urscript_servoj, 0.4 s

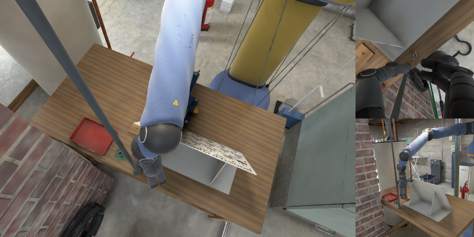R joints 88 17 -125 40 -64 25 75, 1022 -323 121, -1 0 -100, 71 70 -1, 24, tips 0 -24 159, 15 22 160, -15 22 160. Torso joints 875. Base. Camera 1148 -216 900, -40 -11 -91, -39 92 6
servoj([1.5291, 0.3038, -2.1847, 0.7035, -1.1119, 0.4352, 1.3027])
rq_move(215)
set_thumb([0.000, -0.024, 0.159])
set_index([0.015, 0.022, 0.160])
set_middle([-0.015, 0.022, 0.160])
set_torso([0.875])
set_base([0.000, 0.000, 0.0000])

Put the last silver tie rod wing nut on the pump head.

servoj([1.4345, 0.2567, -2.1883, 0.5844, -1.0595, 0.4388, 1.2767])
set_base([0.000, 0.000, -0.0001])
